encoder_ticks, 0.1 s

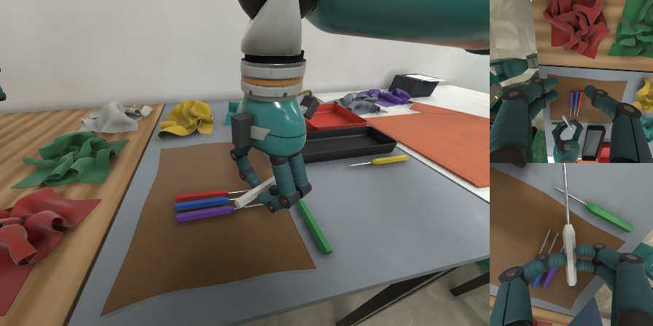R joints 67 41 -64 114 -110 95 55, 365 -82 49, -1 0 -100, -88 -47 1, 12, tips 0 -16 129, 12 13 130, -12 13 130. L joints 100 69 -79 123 -77 84 74, 370 171 210, -1 0 -100, 100 0 -1, 39, tips 0 29 145, 12 -28 146, -12 -28 146. Torso joints 480. Base. Head -12 38. Camera 193 -18 248, 77 -17 -61, -21 -98 0
2805,2513,1325,3347,795,3129,2669,12,0,-16,129,12,13,130,-12,13,130,3182,2835,1151,3443,1168,2999,2888,39,0,29,145,12,-28,146,-12,-28,146,480,0,0,2048,1911,2479

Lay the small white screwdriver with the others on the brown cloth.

2813,2466,1329,3305,785,3141,2765,0,0,-13,128,12,10,129,-12,10,129,3182,2835,1151,3443,1168,2999,2887,40,0,29,145,12,-28,146,-12,-28,146,480,0,0,2048,1910,2479
